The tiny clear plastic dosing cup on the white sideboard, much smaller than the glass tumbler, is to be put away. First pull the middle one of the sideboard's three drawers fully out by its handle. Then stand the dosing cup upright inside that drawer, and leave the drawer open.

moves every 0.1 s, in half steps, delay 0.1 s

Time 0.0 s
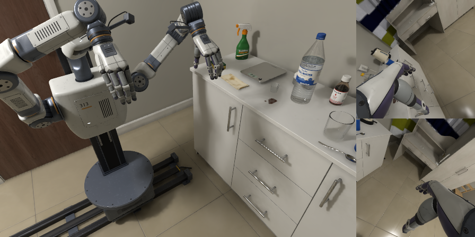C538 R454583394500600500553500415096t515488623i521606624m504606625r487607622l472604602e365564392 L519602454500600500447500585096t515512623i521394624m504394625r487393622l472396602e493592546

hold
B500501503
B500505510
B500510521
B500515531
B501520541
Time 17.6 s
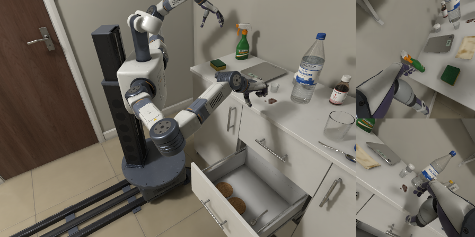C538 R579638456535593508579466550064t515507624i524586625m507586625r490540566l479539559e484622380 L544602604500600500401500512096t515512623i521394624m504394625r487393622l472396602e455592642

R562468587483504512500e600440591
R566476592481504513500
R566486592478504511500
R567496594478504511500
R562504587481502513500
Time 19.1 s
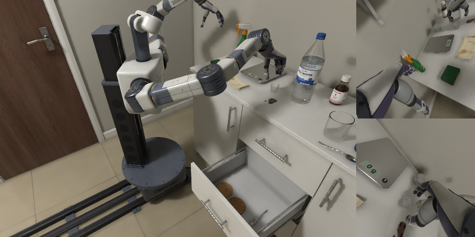C538 R608634497514597478585500553061t515509624i524585625m507585625r490540566l479539559e525604437 L544602604500600500401500512096t515512623i521394624m504394625r487393622l472396602e455592642

R521544499t500501500i500499500m500499500
R521550499t500501500i500498500m500498500
R515548501t500504500
R508544499t500501500
R504540499
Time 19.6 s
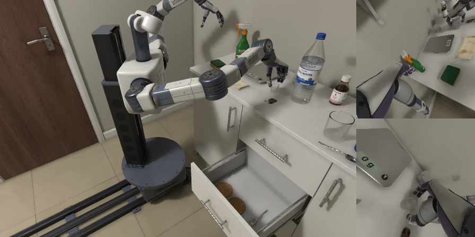C538 R613646497513597478585500553055t515512624i524583625m507582626r490540566l479539559e527609438 L544602604500600500401500512096t515512623i521394624m504394625r487393622l472396602e455592642

R502532499
R500520500
hold
hold
Rt500502500i500498500m500497500
R500500500t500505500i500495500m500495500
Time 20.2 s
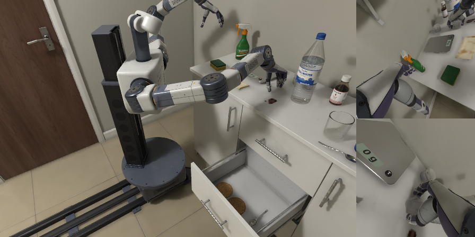C538 R613652497514597478585500553056t515512624i524582625m507582626r490540566l479539559e528613437 L544602604500600500401500512096t515512623i521394624m504394625r487393622l472396602e455592642

Ri500495500m500495500
Rt500504500i500495500m500495500
Rt500504500i500495500m500494500
Rt500504500i500495500m500494500
Rt500504500i500495500m500494500
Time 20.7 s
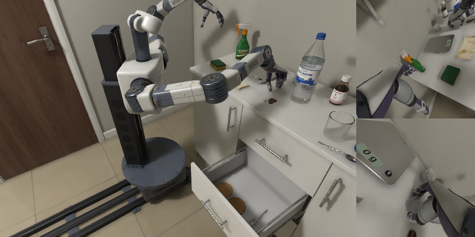C538 R613652497514597478585500553041t515518624i524575625m507573626r490540566l479539559e528613437 L544602604500600500401500512096t515512623i521394624m504394625r487393622l472396602e455592642

Rt500504500i500495500m500494500
Rt500504500i500495500m500494500
Rt500499500i500495500m500499500
Rt500501500i500499500m500498499
Rt500506499i500499500m500497499
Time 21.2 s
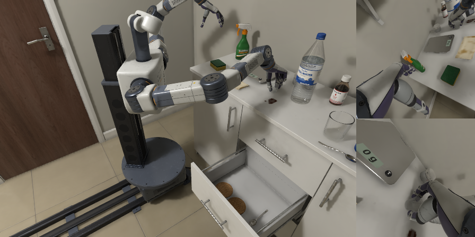C538 R613651497514597478585500553034t515519625i524568626m507568626r490540566l479539559e528613437 L544602604500600500401500512096t515512623i521394624m504394625r487393622l472396602e455592642

Rt500511498i499498499m500495498r500500497l500500498
Ri499497499l501500497
Rt500510498i499496499m499494498r500500497
Rr500500497l501501498
Ri500495499r500500497l500500498
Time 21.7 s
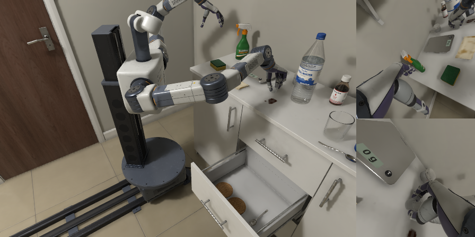C538 R613652497514597478585500553031t515522624i523568625m506567625r490540563l479539556e528613437 L544602604500600500401500512096t515512623i521394624m504394625r487393622l472396602e455592642

Rr500500497l500500498
Rr500500497l500500498
Rl500501498
R500484500r500501498l500501498
R498464501
R495448504
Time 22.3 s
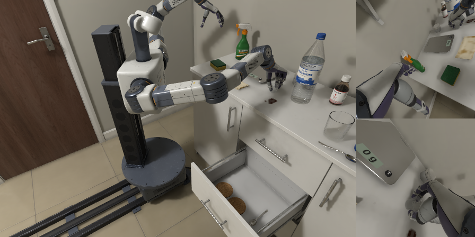C538 R613650497513597478585500552030t515522624i524568625m506567625r490540558l479541553e528612437 L544602604500600500401500512096t515512623i521394624m504394625r487393622l472396602e455592642

R490440508r499501498l500501499
R478442499
R465452482500502500500
R452468457500506500500r500502499
R443486430500508500500t501510498
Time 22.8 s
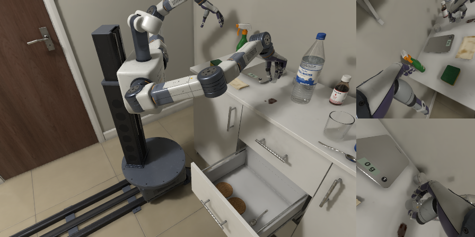C538 R609636496514597478585500552030t515522624i524568625m506567625r490542556l478542551e525605435 L544602604500600500401500512096t515512623i521394624m504394625r487393622l472396602e455592642

R439500417501508502500t501511498i499495499m500494498
R436504414501510502500t501512498m500493498
R436508414500512500500e446494413
R438510413498514501500
R440514414499514503500
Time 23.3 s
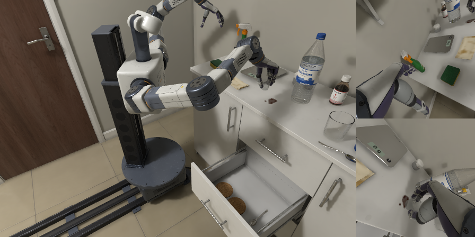C538 R592635475512597477590499544030t516522624i524568625m506567625r490543556l478542551e513603411 L544602604500600500401500512096t515512623i521394624m504394625r487393622l472396602e455592642

R443518416501516502500
R445526415501518502500
R445534417499520503500
R451546421499524503500
R457558426501526502500
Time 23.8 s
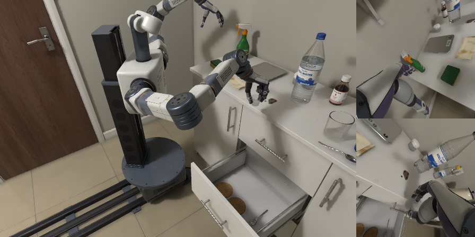C538 R575641451508597475596499529030t516522624i524568625m506567625r490543556l478542551e497607392 L544602604500600500401500512096t515512623i521394624m504394625r487393622l472396602e455592642

R463570432500524500500
R469578439498520501500
R474586447499516503500
R480592454501512502500e467534475
R486594458500508500500
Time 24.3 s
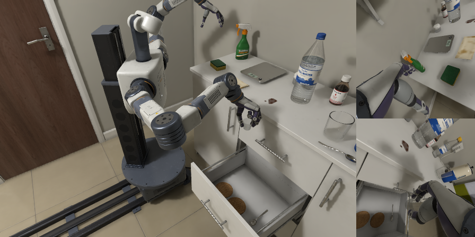C538 R565661433502597474600500509030t516522624i524568625m506567625r490543556l478542551e484617381 L544602604500600500401500512096t515512623i521394624m504394625r487393622l472396602e455592642

R489596461
R494600464500504500500
R501600466500506500500
R506600468500506500500
R511598469500506500500t499512498i499494499
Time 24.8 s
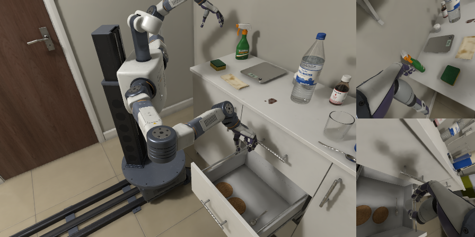C538 R563688423500597474600500503030t516522624i524568625m506567625r490543556l478542551e479628377 L544602604500600500401500512096t515512623i521394624m504394625r487393622l472396602e455592642

R518600473499508498500e522528510
R524600477499508498500
R530600482500508500500
R532600487500508500500
R535598492499506498500
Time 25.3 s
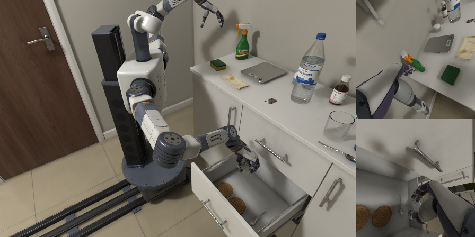C538 R568715416498597474600501496030t514522624i524567625m506567625r490543556l478542551e485637380 L544602604500600500401500512096t515512623i521394624m504394625r487393622l472396602e455592642

R538600494499506498500
R539596498
R540596499500504500500
R538586500500504500500
R535576503499504498500
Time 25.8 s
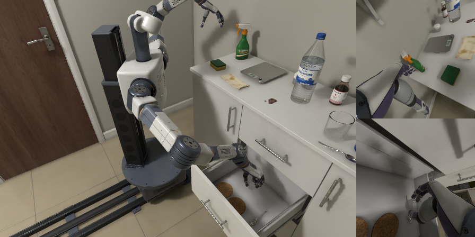C538 R578743414497597474600501491030t514522624i524567625m506567625r490543556l478542551e497650389 L544602604500600500401500512096t515512623i521394624m504394625r487393622l472396602e455592642

R528558503t502512497m501494498
R520540502
R511522501
hold
R502500499
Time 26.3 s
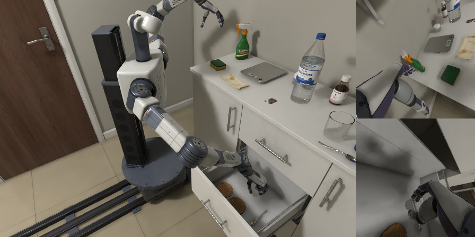C538 R585757415497597474599500489030t515522624i524567626m507567625r490543556l478542551e504660398 L544602604500600500401500512096t515512623i521394624m504394625r487393622l472396602e455592642

hold
hold
R501512502
R500528500
R500540500
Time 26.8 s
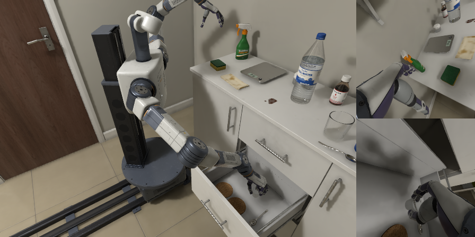C538 R585759415497597474599500489030t515522624i524567626m507567625r490543556l478542551e504660398 L544602604500600500401500512096t515512623i521394624m504394625r487393622l472396602e455592642

R500544500
R498538501
R500526500
R500520500
R500518500
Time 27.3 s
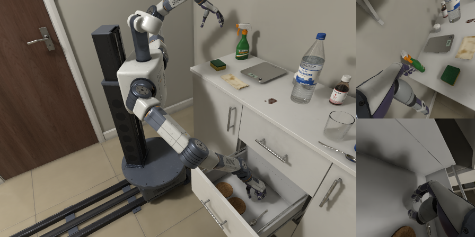C538 R585769415497597474599500489030t515522624i524567626m507567625r490543556l478542551e505667403 L544602604500600500401500512096t515512623i521394624m504394625r487393622l472396602e455592642

R500514500
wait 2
Rt501510499m499495499
Rt500505499i500498499m500498499
Rt500499500i500501500m500501500
Rt500498500i500503500m501503500
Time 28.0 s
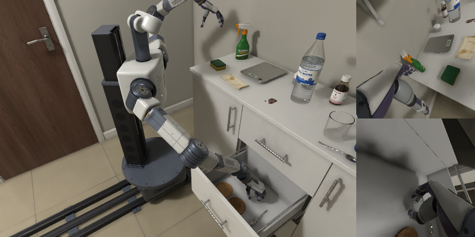C538 R585771415497597474599500489030t515522624i524567625m507567625r490543556l478542551e505669404 L544602604500600500401500512096t515512623i521394624m504394625r487393622l472396602e455592642

Rt500496500i500505500m500504500
Rt500491500i500512500m500512500r500499502l500499501
Rt500493500i500510500r500498506l500500503
Rt500497500i500506500m500507500r500499504l500499504
Ri500501500r500497504l501497504
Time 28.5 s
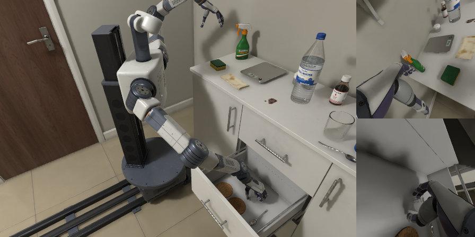C538 R585771415497597474599500489051t515513624i524579625m507579626r490542560l478541553e505669404 L544602604500600500401500512096t515512623i521394624m504394625r487393622l472396602e455592642

Rr500498504l501498505
Rt500499500i500502500m499502500
R500490500t500494500i500506500m499506500
R500478500r500500502l500500501e503480489
R499468498t500496500
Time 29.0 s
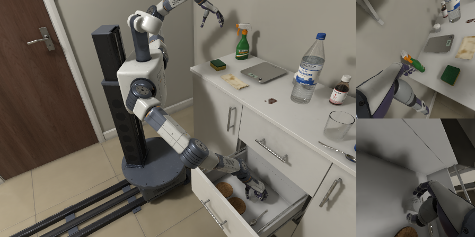C538 R585769415497597474599500489058t515511624i524583625m506583626r490540564l479539559e505668404 L544602604500600500401500512096t515512623i521394624m504394625r487393622l472396602e455592642

R499464498r500501501
R499456496r500501501
R496446495
R485434486
R475424475
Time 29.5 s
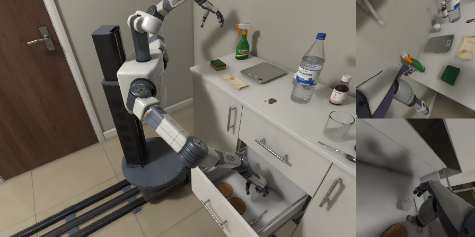C538 R584757414497596474599500489062t515508624i524585625m506585626r490540566l479539559e504660398 L544602604500600500401500512096t515512623i521394624m504394625r487393622l472396602e455592642

R468414466
R465410465
R465406463
R465406463
R465410465
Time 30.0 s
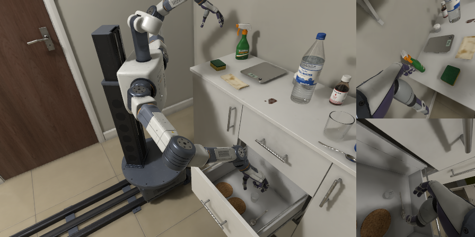C538 R575732405498596474599500489062t515508624i524585625m506585626r490540566l479539559e491645384 L544602604500600500401500512096t515512623i521394624m504394625r487393622l472396602e455592642

R467420471
R474438479
R480456485e470478487
R489474491e483486493
Re495492497
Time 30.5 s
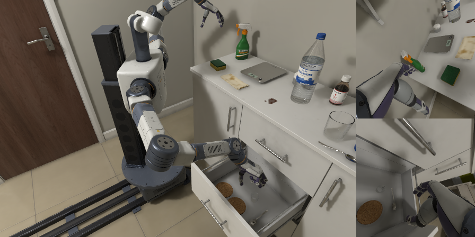C538 R568715399497597474599500489062t515508624i524585625m506585626r490540566l479539559e478636376 L544602604500600500401500512096t515512623i521394624m504394625r487393622l472396602e455592642

hold
hold
hold
hold
hold
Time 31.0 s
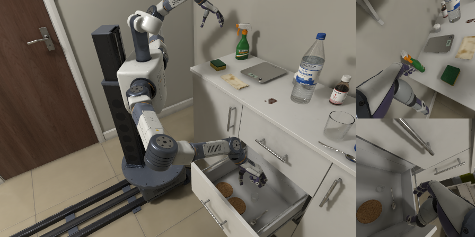C538 R567714398497597474599500489062t515508624i524585625m506585626r490540566l479539559e477635376 L544602604500600500401500512096t515512623i521394624m504394625r487393622l472396602e455592642

hold
hold
hold
hold
hold
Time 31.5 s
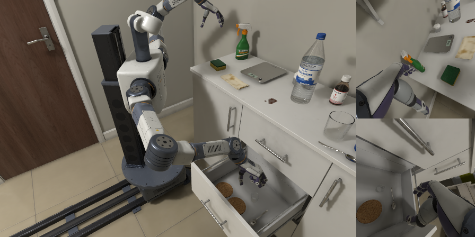C538 R567714398497597474599500489062t515508624i524585625m506585626r490540566l479539559e477635376 L544602604500600500401500512096t515512623i521394624m504394625r487393622l472396602e455592642

done
